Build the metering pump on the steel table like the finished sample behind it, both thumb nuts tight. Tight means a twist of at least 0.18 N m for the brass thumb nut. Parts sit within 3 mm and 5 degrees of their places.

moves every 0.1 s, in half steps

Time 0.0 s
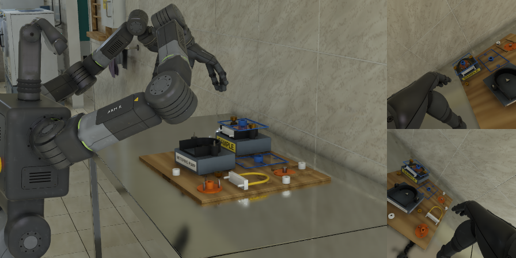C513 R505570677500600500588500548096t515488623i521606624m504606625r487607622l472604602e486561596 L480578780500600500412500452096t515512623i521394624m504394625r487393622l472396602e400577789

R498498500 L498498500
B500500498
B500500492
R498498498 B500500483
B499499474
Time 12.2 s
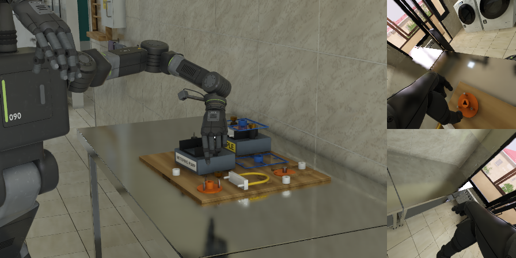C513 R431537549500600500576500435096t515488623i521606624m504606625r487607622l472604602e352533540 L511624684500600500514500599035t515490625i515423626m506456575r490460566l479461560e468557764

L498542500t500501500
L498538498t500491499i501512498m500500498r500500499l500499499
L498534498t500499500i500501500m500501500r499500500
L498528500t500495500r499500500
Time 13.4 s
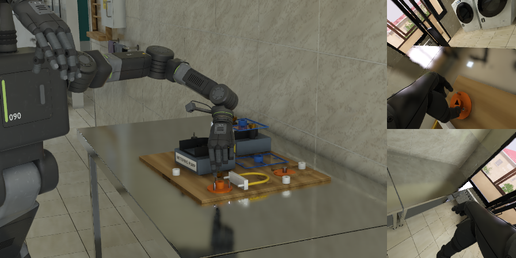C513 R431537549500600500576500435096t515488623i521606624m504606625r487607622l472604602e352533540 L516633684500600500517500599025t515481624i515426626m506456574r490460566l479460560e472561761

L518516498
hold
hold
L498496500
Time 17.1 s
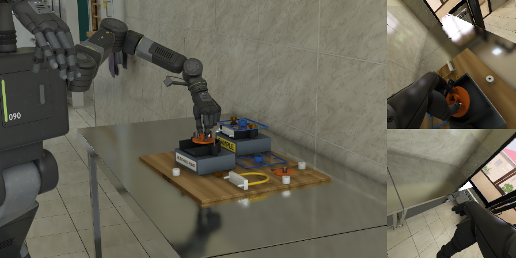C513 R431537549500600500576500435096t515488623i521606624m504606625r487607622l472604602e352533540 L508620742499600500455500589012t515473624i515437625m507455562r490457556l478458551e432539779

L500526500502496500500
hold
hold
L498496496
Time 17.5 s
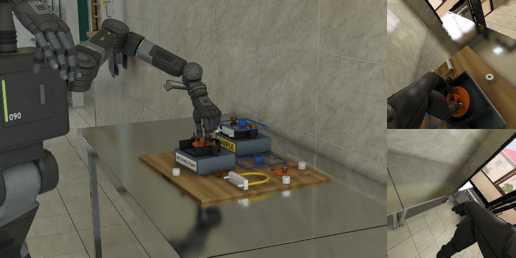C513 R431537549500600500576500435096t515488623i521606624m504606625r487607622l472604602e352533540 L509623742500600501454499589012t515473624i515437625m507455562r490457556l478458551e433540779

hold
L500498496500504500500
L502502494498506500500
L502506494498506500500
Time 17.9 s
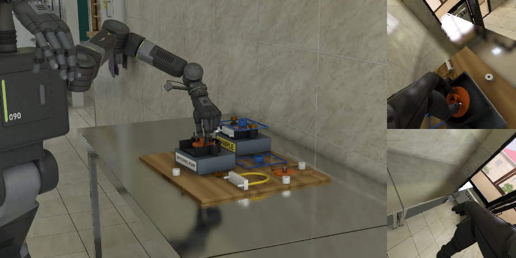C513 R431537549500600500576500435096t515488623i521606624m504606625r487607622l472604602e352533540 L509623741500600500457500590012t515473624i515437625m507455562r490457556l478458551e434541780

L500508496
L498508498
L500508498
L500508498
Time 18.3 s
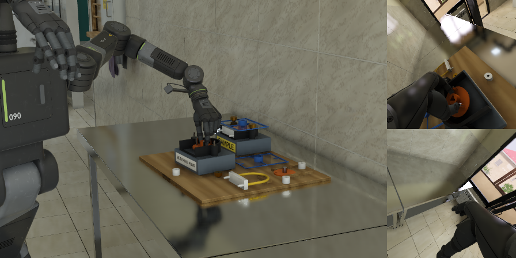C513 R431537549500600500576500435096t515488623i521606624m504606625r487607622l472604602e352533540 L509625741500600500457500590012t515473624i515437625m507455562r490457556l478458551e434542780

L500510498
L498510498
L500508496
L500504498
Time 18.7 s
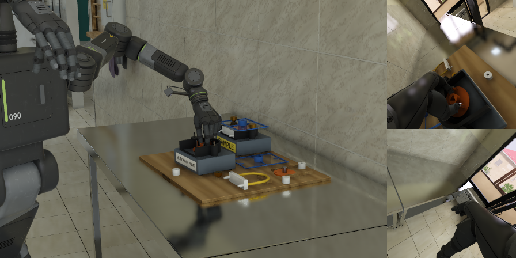C513 R431537549500600500576500435096t515488623i521606624m504606625r487607622l472604602e352533540 L509627741500600500457500590012t515473624i515437625m507455562r490457556l478458551e435543780

hold
hold
hold
Lt500493499i501507498
L500496498t500501500i500501500
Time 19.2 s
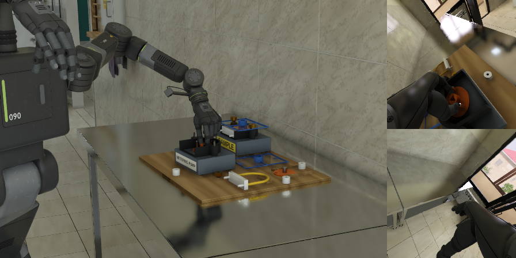C513 R431537549500600500576500435096t515488623i521606624m504606625r487607622l472604602e352533540 L509628741500600500457500590012t515474624i515437625m507455562r490457556l478458551e435543780

L500494498i500499500
L498492498t500501500i500498500
L498488496t500501500i500498500
L500482496t500502500i500497500
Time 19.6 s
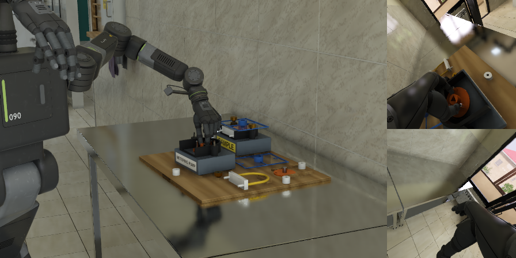C513 R431537549500600500576500435096t515488623i521606624m504606625r487607622l472604602e352533540 L509626741500600500457500590016t515476624i515435626m507455562r490457556l478458551e435543780

L504472494t500507500i500491500m500501504r500502503l501502502
L514462488m500501506r500503504l500501503
L542462466t500503500m499500507r500502507l501502505
L570468444500498500500m499500506l500501504
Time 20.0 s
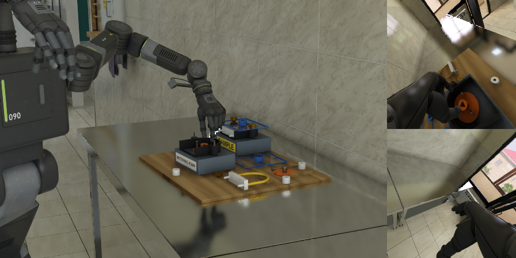C513 R431537549500600500576500435096t515488623i521606624m504606625r487607622l472604602e352533540 L514619737500600500457500590025t515481624i515426626m506456569r490460562l478460555e436542779

L586480430m500500505r500500504e582510472
L590486428m500500502r500500502l500500502e584518468
L588492428502498500500m500500502r500500502e582532466
L588494428500496498500m500500502r500500502l501500502
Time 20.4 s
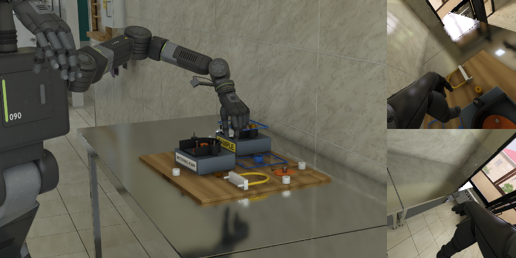C513 R431537549500600500576500435096t515488623i521606624m504606625r487607622l472604602e352533540 L532617724499600500456499590024t515481624i515426626m506456573r490460565l478460558e453546773

L586496430500496498500
L586500430
L586506430502498498500
L586512430
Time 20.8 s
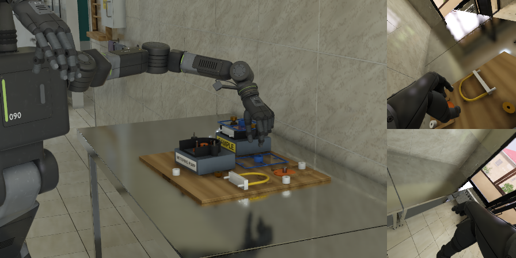C513 R431537549500600500576500435096t515488623i521606624m504606625r487607622l472604602e352533540 L550618710500600500454500589024t515481624i515426626m506456574r490460566l479460559e469557763

L586522430500496498500
L580534436
L570552444
L556566456502498498500
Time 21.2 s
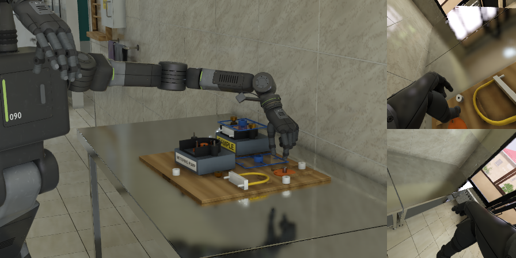C513 R432537548500600500576500435096t515488623i521606624m504606625r487607622l472604602e352533540 L566627698499600500453500588024t515481624i515426626m506456574r490460566l479460559e483570746

L534568472
L516558486
L504534498
hold
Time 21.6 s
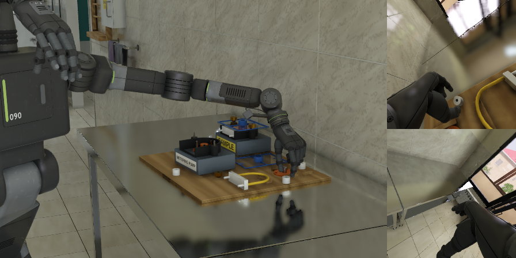C513 R432537548500600500576500435096t515488623i521606624m504606625r487607622l472604602e352533540 L570637695500600500452499588024t515481624i515426626m506456574r490460566l479460559e487577736

hold
L498496500
hold
hold
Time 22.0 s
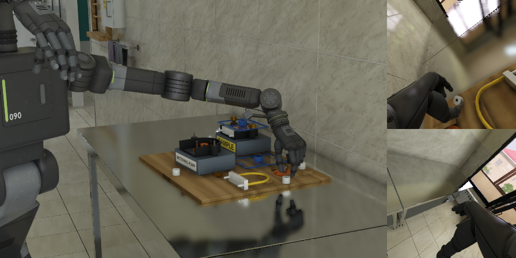C513 R431537548500600500576500435096t515488623i521606624m504606625r487607622l472604602e352533540 L570638695500600501452500588024t515481624i515426626m506456574r490460566l479460559e487577736

L498504500t500495500i500506500
L496512502
L496518500i500506500
L498518500t500496500i500506500
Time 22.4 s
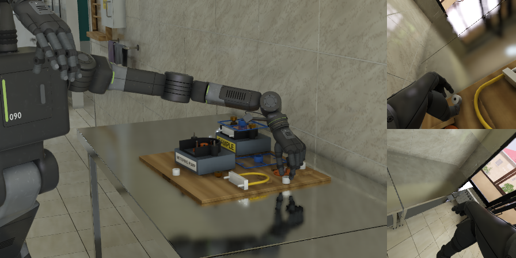C513 R431537549500600500576500435096t515488623i521606624m504606625r487607622l472604602e352533540 L570641695500600501452500588017t515476624i515432626m506456574r490460566l479460559e487578735

L498514498i500506500
L496508500t500496500i500506500
Lt500496500i501507500
L496498500t500496500i501507500
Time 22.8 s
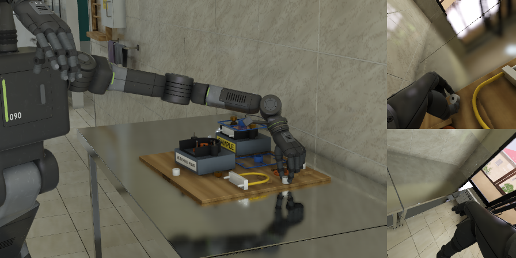C513 R432537548500600500576500435096t515488623i521606624m504606625r487607622l472604602e352533540 L570643695500600501452500588010t515473625i516438626m506456574r490460566l479460559e487579734

L498498500t500498499i500504498
Lt500492498i501509497m500500498r500500498l500500499
Lt501486496i502513495m500500497r500500497l500500497
Lt501485496i502513495m500500497
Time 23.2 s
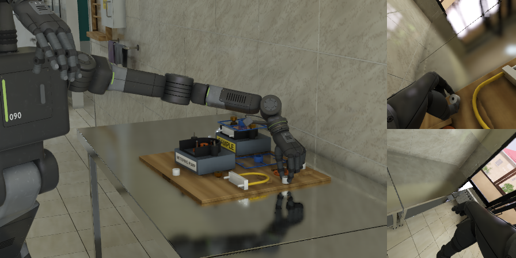C513 R431537548500600500576500435096t515488623i521606624m504606625r487607622l472604602e352533540 L570643695500600501452499588009t515472624i516440625m506456572r490460564l479460557e487579734

Lt501484496i502514495m500500497r500500497l501499498
L496482500m500500497r500500497l501499498
L496456500m500500497l501499498
L490428508498500500500t502485496m500500497r500500497l500500498
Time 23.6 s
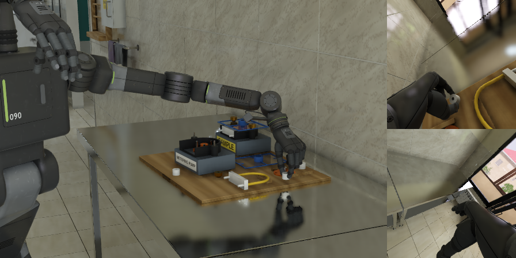C513 R432537549500600500576500435096t515488623i521606624m504606625r487607622l472604602e352533540 L570640695500600501452499588009t515472624i516440625m506456569r490460561l479459555e487578736

L476410518
L458410536m500500497r500499497l500500498
L442424552
L430444562m500500497r500499498l500499498
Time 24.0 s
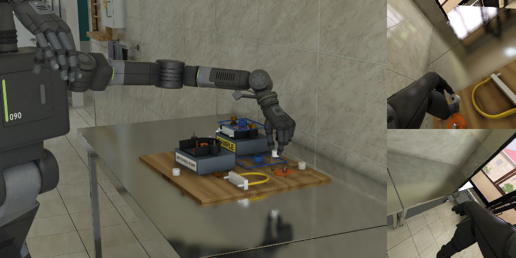C513 R431537549500600500576500435096t515488623i521606624m504606625r487607622l472604602e352533540 L561622703500600500452500588009t515472624i516440625m507456566r490459558l479459552e481569749

L424460568
L420474570500502502500m500499498r500499499
L418484572e432430564
L416490574e428434556
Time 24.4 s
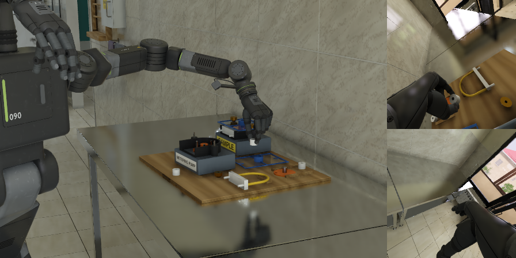C513 R431537549500600500576500435096t515488623i521606624m504606625r487607622l472604602e352533540 L545617717500600500453500588009t515472624i516440625m507455563r490458557l478458551e468555764

L418494574m500500499r499499499e426442548
L418498574e428448540
L418500574
L420498572
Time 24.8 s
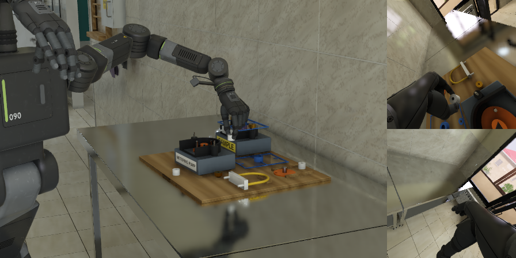C513 R431537549500600500576500435096t515488623i521606624m504606625r487607622l472604602e352533540 L529617732500600500453500588009t515472624i516440625m507455563r490457556l478458551e452544773

L422500570
L430506560500502500500
L444512548
L466512530
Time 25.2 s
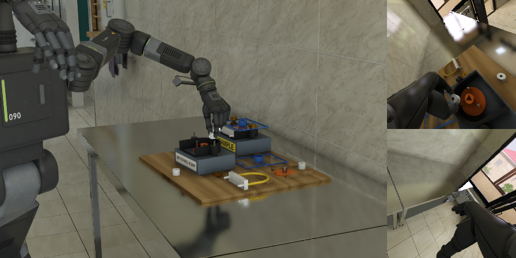C513 R431537549500600500576500435096t515488623i521606624m504606625r487607622l472604602e352533540 L517619743501600500453500588009t515472624i516440625m507455563r490457556l478458551e439540778

L486506512
hold
L500498498
L500498498
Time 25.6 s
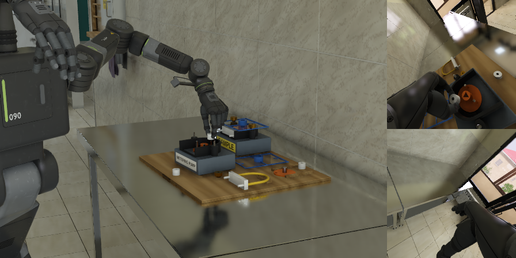C513 R431537549500600500576500435096t515488623i521606624m504606625r487607622l472604602e352533540 L515620745500600500454500589009t515472624i516440625m507455563r490457556l478458551e437540778

hold
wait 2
L502498498
hold
hold
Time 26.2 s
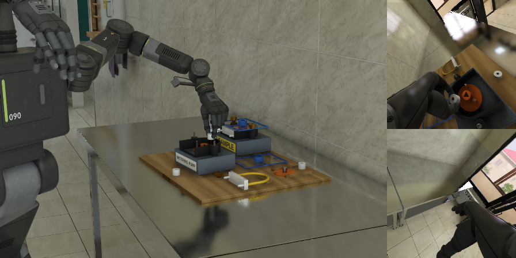C513 R431537549500600500576500435096t515488623i521606624m504606625r487607622l472604602e352533540 L515620745500600500453500589009t515472624i516440625m507455563r490457556l478458551e437540778

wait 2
L500500494502500500500
L500502492
L500504494502500498500
L500506498
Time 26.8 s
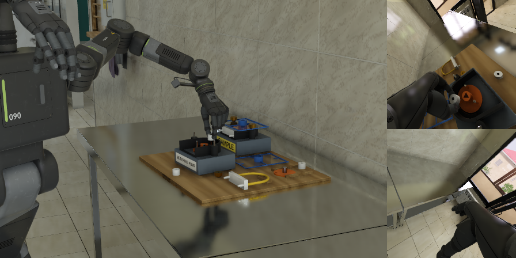C513 R431537549500600500576500435096t515488623i521606624m504606625r487607622l472604602e352533540 L515621744500600501453499589009t515472624i516440625m507455563r490457556l478458551e438540778

L500508498
L500508498
L500508498
L500508498t503484496i502513496
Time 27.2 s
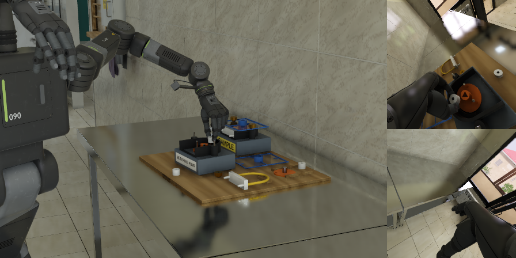C513 R431537549500600500576500435096t515488623i521606624m504606625r487607622l472604602e352533540 L515623745501600501454499589009t515472624i516440625m507455563r490457556l478458551e438541778

L498508498
L498508498
L498508498
L500508496
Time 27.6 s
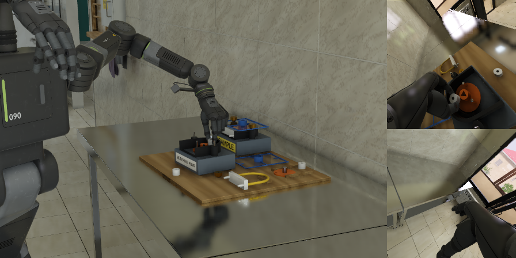C513 R431537549500600500576500435096t515488623i521606624m504606625r487607622l472604602e352533540 L515625745501600501453500588009t516471624i515439626m507455563r490457556l478458551e439542778

L500508498
L500508498t501486496i503515495
L500508498
L500508496
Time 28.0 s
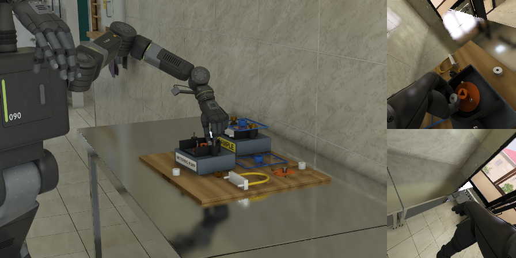C513 R431537549500600500576500435096t515488623i521606624m504606625r487607622l472604602e352533540 L515627745501600501453499589009t516471624i516439626m507455563r490457556l478458551e439543778

hold
hold
L498498498
hold
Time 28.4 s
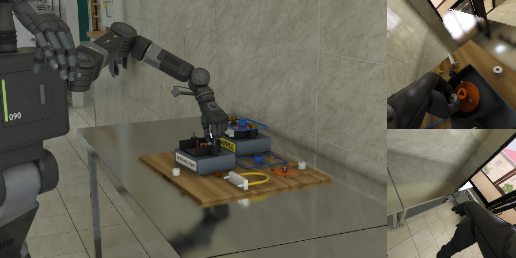C513 R431537549500600500576500435096t515488623i521606624m504606625r487607622l472604602e352533540 L515628745501600501453500589009t516471624i516439626m507455563r490457556l478458551e440543778

hold
Lt500493498i500508498
L500496498t501500500i500501500
L500494498t500501500i500499500
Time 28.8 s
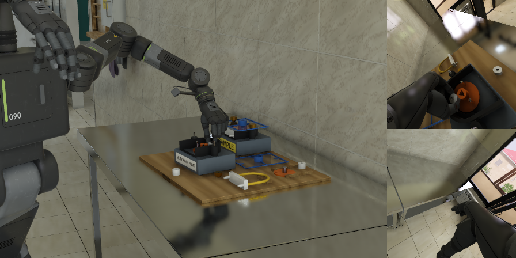C513 R431537549500600500576500435096t515488623i521606624m504606625r487607622l472604602e352533540 L515627745501600501454500589011t516472624i516438626m507455562r490457556l478458551e439543778

L500492498t500501500i500498500
L500490498t500502500i500498500
L498484496t500503500i500498500
L494474494t500508500i500491499m500501504r500500503l500501502
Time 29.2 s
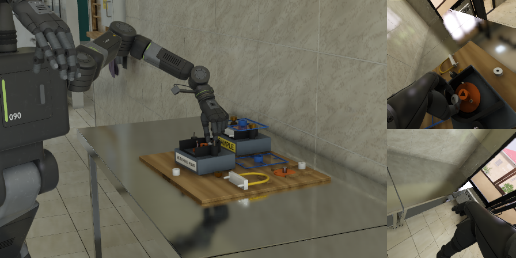C513 R431537549500600500576500435096t515488623i521606624m504606625r487607622l472604602e352533540 L515626744501600501453500588014t516474624i516436626m507455562r490457556l478458551e439542778

L486468490502502500500t499508500i499489499m500501506r500501504l501502505
L470470478502514502500t499505500i499492499m500500506r501503504l500501504
L454480464500526502500m500500506r500502505e486486500
L448488458498534500500m500500505r500501505l500500502
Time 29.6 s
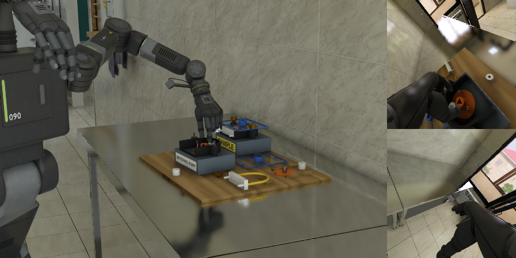C513 R431537549500600500576500435096t515488623i521606624m504606625r487607622l472604602e352533540 L508621740501600502464499593025t515481624i515426625m507456571r490460562l478460556e436539779

L446494458500536500500m500501504
L446496458500538500500
L446500458500538502500m500500502r500500502l500500502
L446504458498538502500r500500501
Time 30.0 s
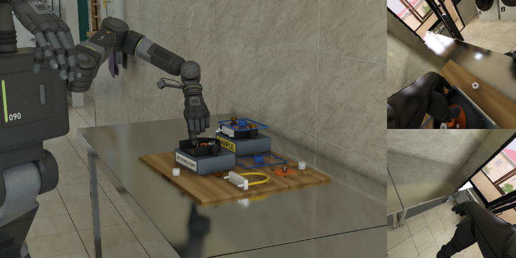C513 R431537549500600500576500435096t515488623i521606624m504606625r487607622l472604602e352533540 L498620731501600501490499599025t515481624i515426625m507456574r490460566l478460558e433539779

L448512460500536502500
L452522462500536502500l501500501
L456532464500536502500
L464544472500536500500l501501501
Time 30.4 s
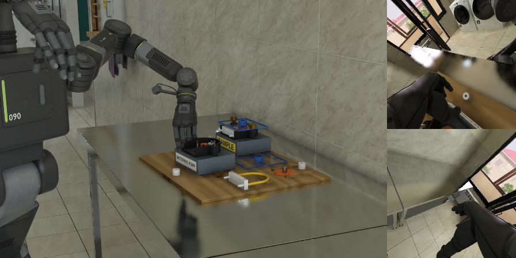C513 R431537549500600500576500435096t515488623i521606624m504606625r487607622l472604602e352533540 L489625725500600501512499599025t515481624i515426625m507456575r490460566l479460559e435541779

L472554478500536500500
L484556486500534502500
L492550492500528502500
L496532496500516500500
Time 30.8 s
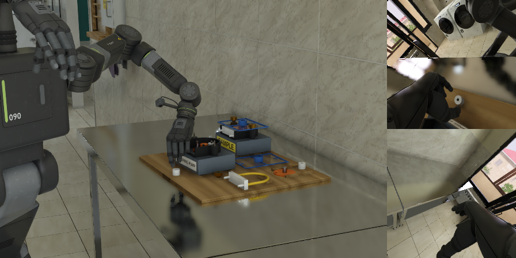C513 R431537549500600500576500435096t515488623i521606624m504606625r487607622l472604602e352533540 L485637722500600501536499593025t515481624i515426625m507456575r490460566l479461560e443546777

hold
hold
hold
hold
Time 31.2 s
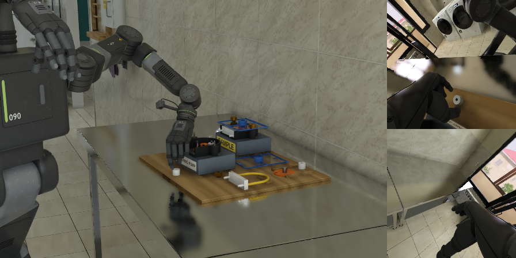C513 R431537549500600500576500435096t515488623i521606624m504606625r487607622l472604602e352533540 L485637722500600501537499593025t515481624i515426625m507456575r490460566l479461560e444546777

L500506498t500497500i500502500
L500514496t500495500i500504500
L500520496t500495500
L498518498t500495500i500504500
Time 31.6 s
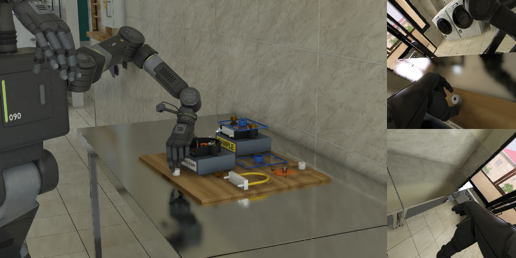C513 R431537549500600500576500435096t515488623i521606624m504606625r487607622l472604602e352533540 L485641722500600501537499593019t515476624i515429625m507456575r490460566l479461560e446547777

L498514498t500496500i500504500
L498508498t500496500i500504500
L500504498t500496500i500504500
Lt500496500i500504500
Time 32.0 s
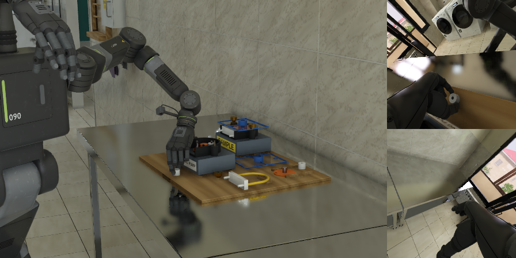C513 R431537549500600500576500435096t515488623i521606624m504606625r487607622l472604602e352533540 L485643722500600501537499593012t515472624i515434625m507456575r490460566l479461560e447548776

Lt500496500i500504500
Lt500496500i500502500
Lt500496499i500504499m499500499l500500499
Lt500491497i501509497m500500497r500500497l500500498
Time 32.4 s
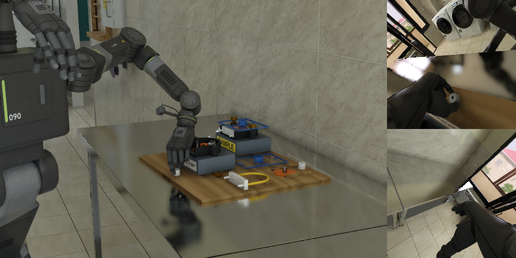C513 R431537549500600500576500435096t515488623i521606624m504606625r487607622l472604602e352533540 L485643722500600501537499593009t515470625i515435625m506456574r490460566l479461559e447548776

Lt501487495i502514495l501500497
L500484498i502513496m500500497r500500497
L500454498t502486496m500500497r500500497l501499497
L502424504500506500500m500500497r500500497
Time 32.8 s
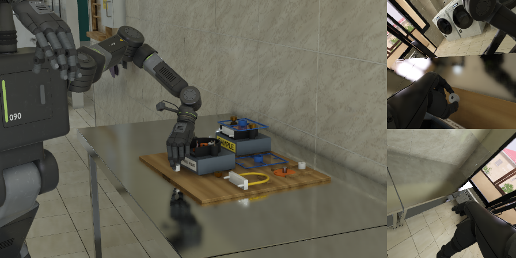C513 R431537549500600500576500435096t515488623i521606624m504606625r487607622l472604602e352533540 L485639722500600501537499593008t515469624i515437625m507456571r490460562l479461556e445547777

L508402512498514502500m500500497r500500497l500500498
L522402528500518502500m500500497r500500497l500500498
L540414550500520500500
L554442570500522500500m500500497r500499498l500499498
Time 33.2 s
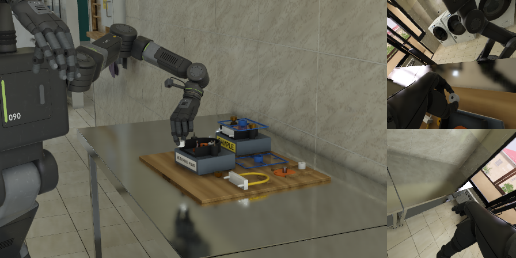C513 R431537549500600500576500435096t515488623i521606624m504606625r487607622l472604602e352533540 L491619730501600500548500587008t515469624i515437625m507456567r490460559l479460553e441544778

L564474582500522502500
L560500576500518502500m500500497r500499498l500499498
L548514562502514500500
L530514540502510500500
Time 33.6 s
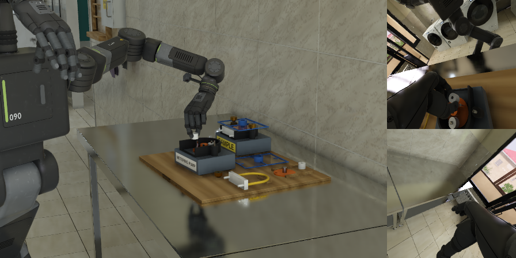C513 R431537549500600500576500435096t515488623i521606624m504606625r487607622l472604602e352533540 L501619743500600499557501582008t515469624i515437625m507456564r490459557l478459551e448547776

L512508516m500499499r499498499l500499499
hold
hold
L500498498
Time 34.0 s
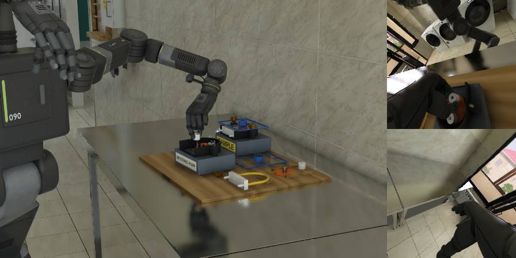C513 R431537549500600500576500435096t515488623i521606624m504606625r487607622l472604602e352534540 L502620745500600500559500580008t515469624i515437625m507455563r490458556l478458551e450548775

hold
L502500502500500498500
L500502502500502498500
L500504502
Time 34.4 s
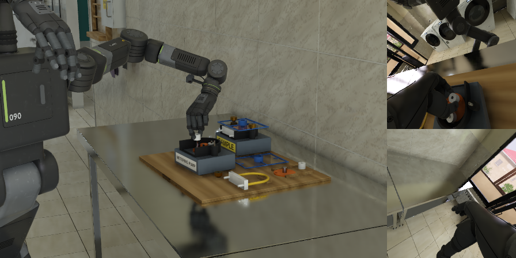C513 R431537549500600500576500435096t515488623i521606624m504606625r487607622l472604602e352534540 L503620746500600500560500580008t515469624i515437625m507455563r490458556l478458551e450548775

L498506500
L498508498
L500510498
L500510498
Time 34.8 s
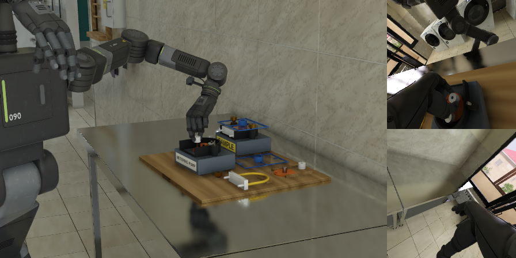C513 R431537549500600500576500435096t515488623i521606624m504606625r487607622l472604602e352534540 L503622746500600500560500580008t515469624i515437625m507455563r490458556l478458551e450549775

L500508498
L498508496
L498508496
L498508498
